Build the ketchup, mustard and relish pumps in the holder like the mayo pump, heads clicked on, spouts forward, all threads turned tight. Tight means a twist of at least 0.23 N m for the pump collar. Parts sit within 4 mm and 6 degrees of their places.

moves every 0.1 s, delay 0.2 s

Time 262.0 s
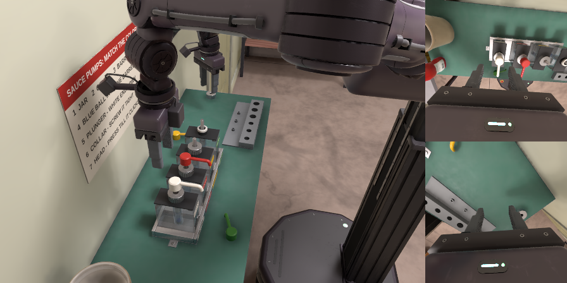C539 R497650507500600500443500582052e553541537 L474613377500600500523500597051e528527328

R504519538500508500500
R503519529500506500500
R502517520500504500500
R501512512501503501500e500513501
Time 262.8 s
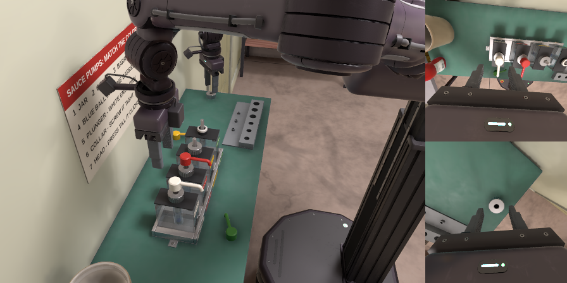C539 R499664531500600500458500591052e560552545 L474613377500600500523500597051e528527328

R501499500
R501500500
R500504500
R500509499
R501513499
R501515500
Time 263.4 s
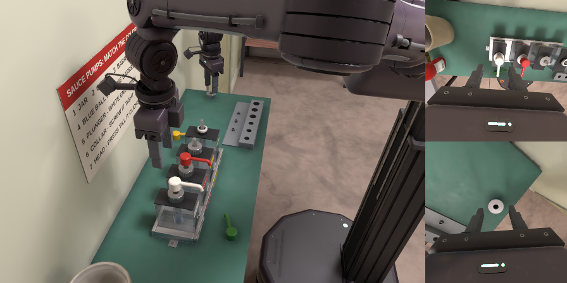C539 R499665531500600500458500591052e560553545 L474613377500600500523500597051e528527328

R501513500
R501508500
R501503500
R501500499
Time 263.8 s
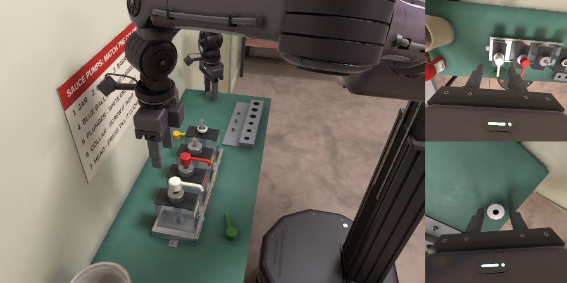C539 R499671531500600500458500591052e558557543 L474613377500600500523500597051e528527328

hold
hold
hold
hold
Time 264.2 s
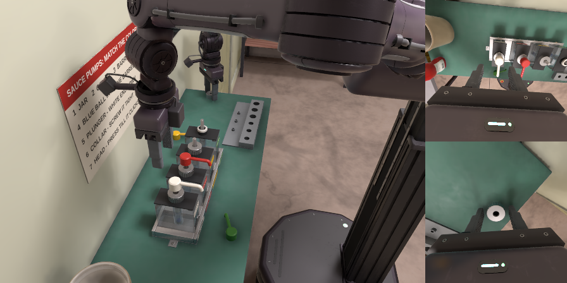C539 R499672531500600500458500591052e558557543 L474613377500600500523500597051e528527328

hold
hold
hold
R501499500500500500480
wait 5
R501496499
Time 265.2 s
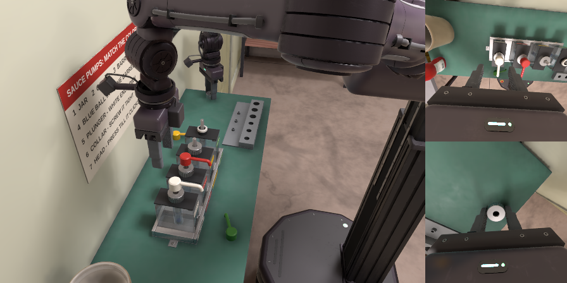C539 R499672531500600500458500591037e558557543 L474613377500600500523500597051e528527328

R501491499500500500494
R501483498
R501475497500499500500
R501470491500497500500
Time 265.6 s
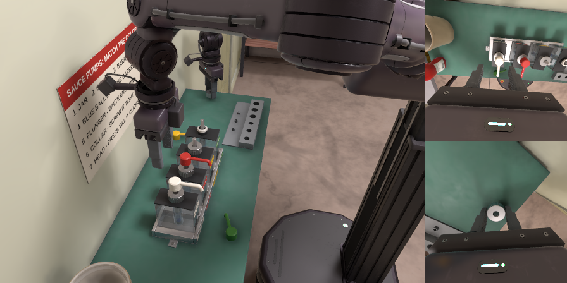C539 R499670531500600500458500591036e558556543 L474613377500600500523500597051e528527328

R500468482500495500500
R499470471500492500500
R498474461500488499500
R498478455500487499500
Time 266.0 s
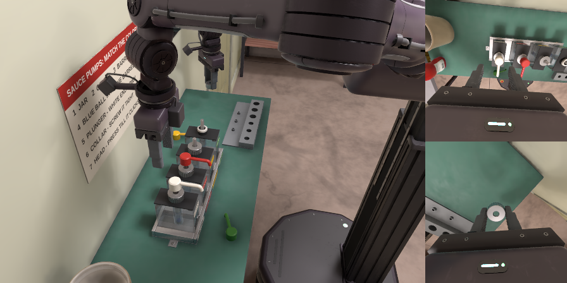C539 R498655523499600500451500587036e560548545 L475613377500600500523500597051e528527328

R498480452500486500500
R499481452500486500500e482488481
R498481452499486500500
R498481452499486500500
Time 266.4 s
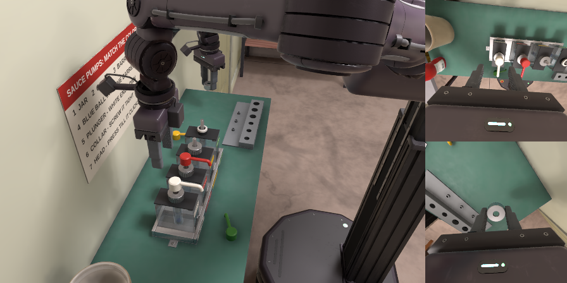C539 R497648505500600500436500577036e555545540 L474613377500600500523500597051e528527328

R499481452500486500500
R499481453500487500500
R498481453500487500500
R498481452500486500500
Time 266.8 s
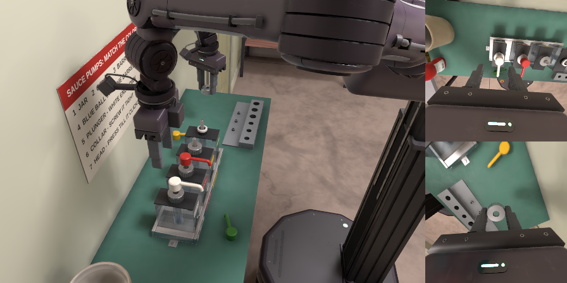C539 R495639483500600500421500561036e547540531 L474613377500600500523500597051e528527328

R498481453500486500500
R498482454499486500500
R499483456499487501500
R499487461500489501500
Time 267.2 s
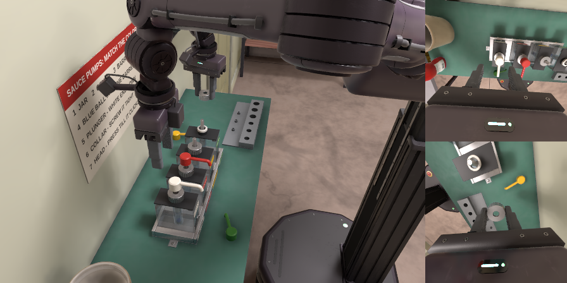C539 R494631462500600500410500543036e540536517 L474613377500600500523500597051e528527328

R499492466500490500500
R499499473499491500500
R500507480499494500500
R501511488500496500500
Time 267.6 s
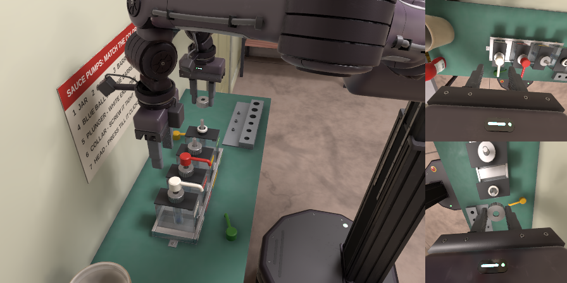C539 R493627445500600500404500527036e535534503 L474613377500600500523500597051e528527328

R501510494
R501506498
hold
R502500500
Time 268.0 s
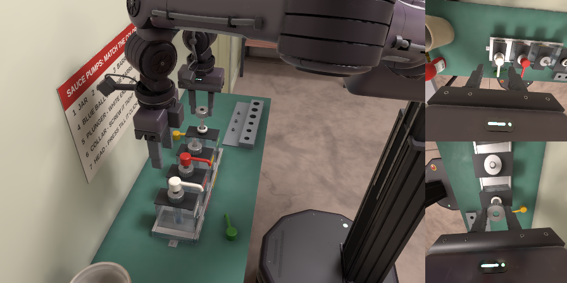C539 R492631440500600500403500522036e534536497 L474613377500600500523500597051e528527328

hold
hold
R501503502
R501508502
R501508502
